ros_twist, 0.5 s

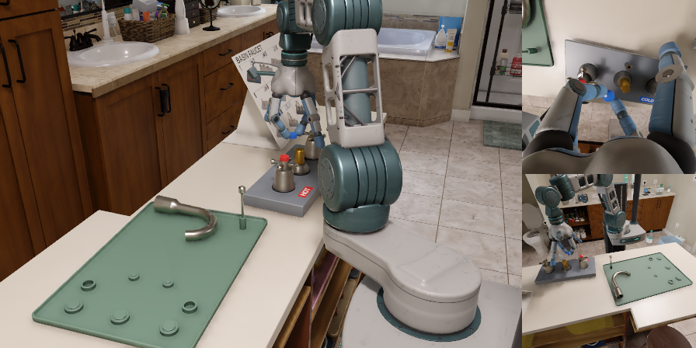R 409 -411 156, 0 1 -100, -62 -78 -1, 16, tips 0 -18 157, 107 0 151, 0 18 157, -107 0 151. Base. Camera 83 696 589, 31 -85 -43, -94 -34 -1

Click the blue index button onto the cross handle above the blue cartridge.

twist: {linear: {x: -0.025, y: -0.219, z: 0.002}, angular: {x: 0.00, y: 0.00, z: -0.08}}
gripper: {position: 0.002}
thumb: {thumb_x: 0.000, thumb_y: 0.000, thumb_z: 0.000}
index: {index_x: 0.000, index_y: 0.000, index_z: 0.000}
middle: {middle_x: 0.000, middle_y: 0.000, middle_z: 0.000}
ring: {ring_x: 0.000, ring_y: 0.000, ring_z: 0.000}
cmd_vel: {linear: {x: 0.000, y: 0.000}, angular: {z: 0.000}}
